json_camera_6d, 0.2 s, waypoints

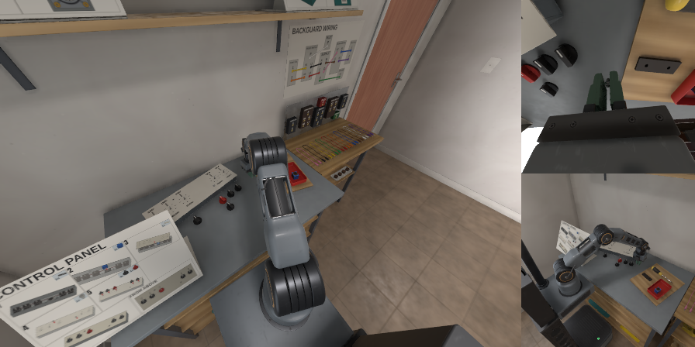R -47 0 933, 0 70 71, 79 -43 43, 10. Base. Camera 750, 0 -71 -71
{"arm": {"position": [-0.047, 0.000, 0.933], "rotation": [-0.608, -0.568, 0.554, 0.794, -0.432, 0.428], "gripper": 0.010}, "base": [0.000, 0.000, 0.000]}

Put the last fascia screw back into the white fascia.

{"arm": {"position": [-0.096, 0.004, 0.910], "rotation": [-0.845, -0.384, 0.371, 0.534, -0.599, 0.596], "gripper": 0.000}, "base": [0.000, 0.000, 0.000]}
